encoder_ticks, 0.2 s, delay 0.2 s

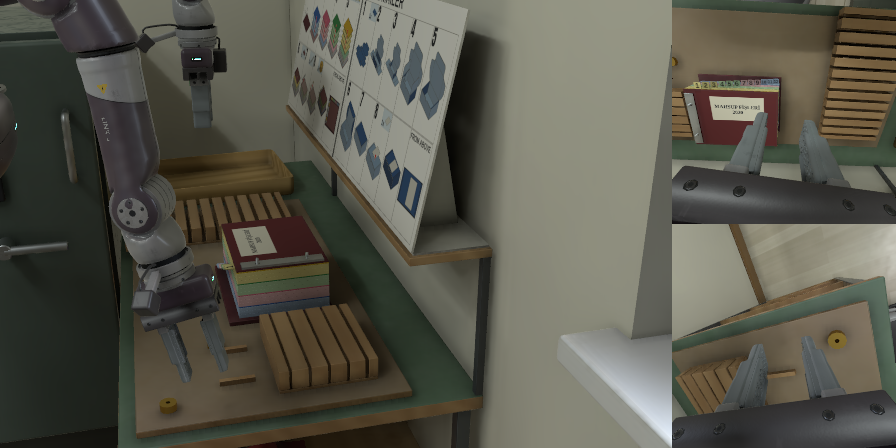R joints 30 39 40 93 -10 -8 -102, 403 -384 847, 24 -11 -96, -96 13 -25, 38. L joints -16 28 9 100 0 43 9, 455 74 1056, 0 0 -100, 13 99 0, 36. Torso joints 785. Base. Camera 374 -1288 1391, 21 91 -37, 97 -23 -2
2393,2494,2502,3106,1936,1962,888,38,1864,2368,2152,3181,2049,2537,2146,36,785,0,0,2048

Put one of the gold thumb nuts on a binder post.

2401,2715,2131,3325,1805,2039,946,38,1864,2344,2209,3148,2049,2537,2146,36,789,0,0,2048
